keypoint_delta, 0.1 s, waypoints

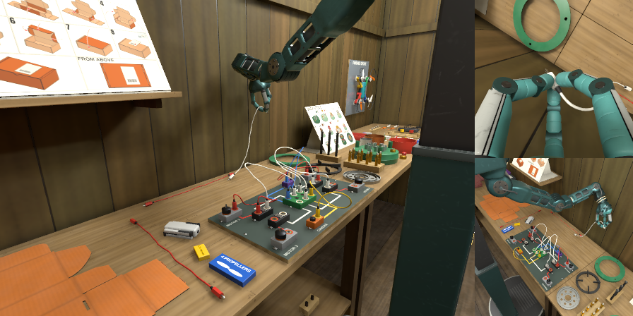R 125 106 1234, 25 94 22, -69 33 -64, 5, tips 0 -9 149, 10 6 150, -10 6 151. Base. Camera 396, -1 27 96, 100 3 0

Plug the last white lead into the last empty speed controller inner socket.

R500470500518492517482509484t500523484i463482467m537480465 B500500500
